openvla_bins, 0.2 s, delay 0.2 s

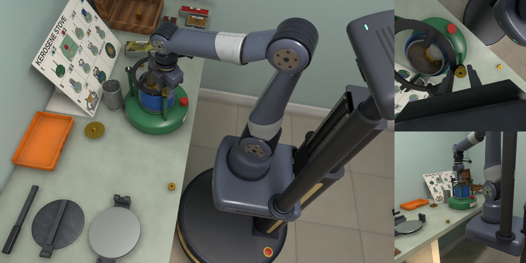R -106 -133 1028, -10 53 84, 73 61 -30, 34. Base. Camera 1035, 9 -54 -84

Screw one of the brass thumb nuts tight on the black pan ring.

128 128 128 137 79 51 70 128 128 128
